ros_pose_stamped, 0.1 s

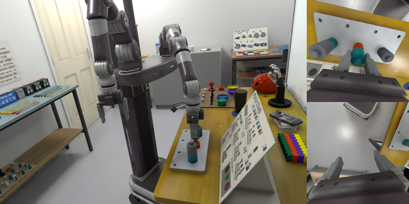R 174 -445 982, 0 -1 -100, 78 62 0, 94. L 423 -201 838, 0 0 -100, -34 94 0, 40. Base. Camera 850 -964 1364, -61 70 -37, 79 60 -13
right_pose: {position: {x: 0.1740, y: -0.4447, z: 0.9816}, orientation: {x: 0.435, y: 0.901, z: -0.003, w: 0.002}}
right_gripper: {position: 0.0940}
left_pose: {position: {x: 0.4234, y: -0.2014, z: 0.8378}, orientation: {x: -0.174, y: 0.985, z: -0.002, w: 0.001}}
left_gripper: {position: 0.0404}
base: {forward: 0.0000, left: 0.0000, turn_left: 0.000}

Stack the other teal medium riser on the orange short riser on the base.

left_pose: {position: {x: 0.4234, y: -0.2010, z: 0.8343}, orientation: {x: -0.174, y: 0.985, z: -0.002, w: 0.001}}
left_gripper: {position: 0.0309}
base: {forward: 0.0001, left: 0.0000, turn_left: 0.000}
